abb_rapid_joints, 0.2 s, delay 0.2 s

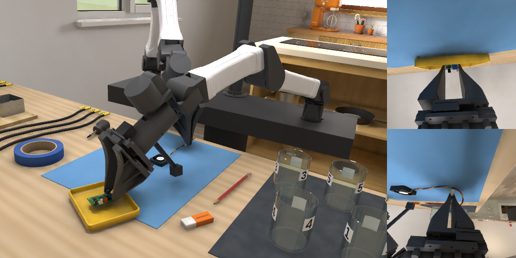R joints 41 26 118 -4 74 -19, 378 24 21, 28 62 -74, -91 41 -1, 3. L joints 24 76 31 20 91 1, 697 23 24, 73 -30 -61, 38 93 0, 29. Camera 1168 406 404, -84 -39 -37, -45 89 7
T_ROB_R: MoveAbsJ [41.4,26.2,117.8,-4.0,74.0,-18.8], vmax, fine, tool0;
T_ROB_R: g_MoveTo 3.4;
T_ROB_L: MoveAbsJ [23.6,75.8,31.4,20.2,91.0,1.0], vmax, fine, tool0;
T_ROB_L: g_MoveTo 28.7;

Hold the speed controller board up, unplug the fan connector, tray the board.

T_ROB_R: MoveAbsJ [41.4,26.2,117.8,-4.0,74.1,-18.7], vmax, fine, tool0;
T_ROB_R: g_MoveTo 25.4;
T_ROB_L: MoveAbsJ [23.6,76.6,31.0,20.1,91.0,1.0], vmax, fine, tool0;
T_ROB_L: g_MoveTo 18.7;
